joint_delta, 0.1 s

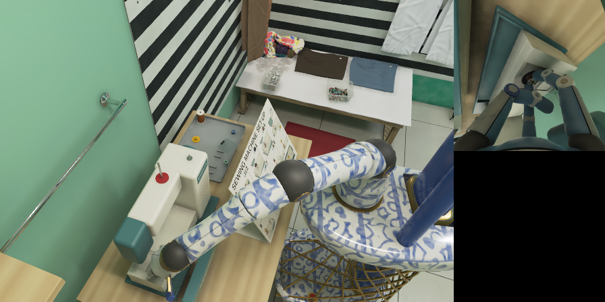R joints -40 63 -10 63 -17 45 59, 646 289 82, 36 -19 -91, 90 -17 39, 26, tips 0 28 102, 13 8 146, -18 9 148. Torso joints 583. Base. Camera 391 650 1102, 9 -63 -77, -99 -13 -1

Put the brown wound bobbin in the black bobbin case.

R500501500499500501500485i497500499m506499498 B500500500
